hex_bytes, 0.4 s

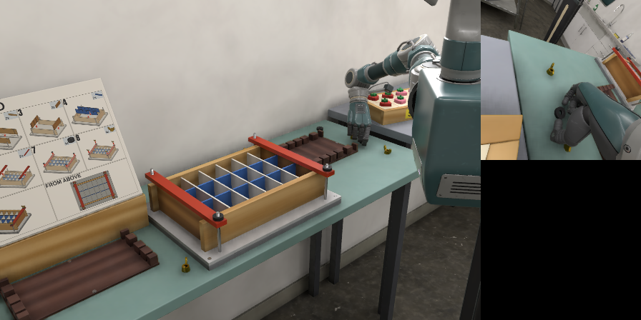R 395 684 1531, 0 100 0, -10 0 -100, 19, tips 17 23 106, 17 71 108, 6 44 74, -10 40 66, -22 39 59. Base. Camera 660, -1 43 90, 100 3 0

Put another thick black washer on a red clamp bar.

7F78058107F77F380CCEE80A80F8068017EB807800800800800800800800800800800800800
